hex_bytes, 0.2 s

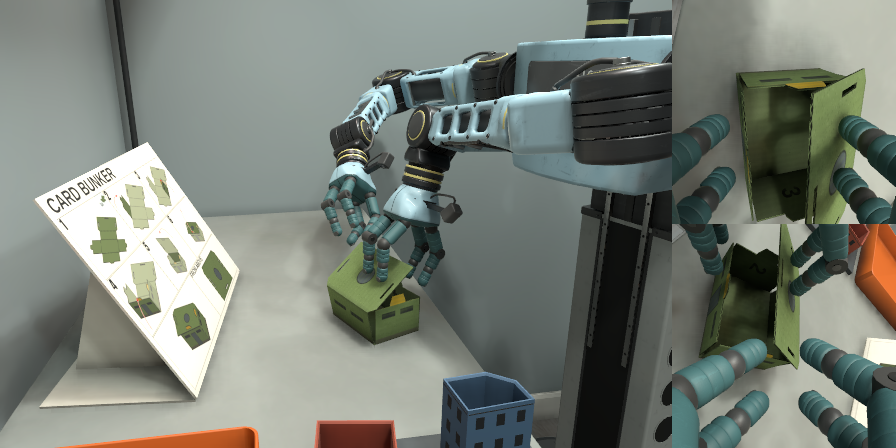R 22 278 867, -3 59 -81, -65 -62 -43, 19, tips 19 -18 131, 19 17 131, -19 17 131, -19 -18 131. L 87 315 765, -27 95 -15, -82 -31 -47, 64, tips 19 40 131, 19 -40 131, -19 -39 131, -19 40 131. Base. Camera 1204, -1 29 96, 100 2 0

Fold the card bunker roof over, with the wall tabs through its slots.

800800800800800800D588008008008008008008008008008008008008027C680D8008008006F4800800800800800800800800800800800800800800800
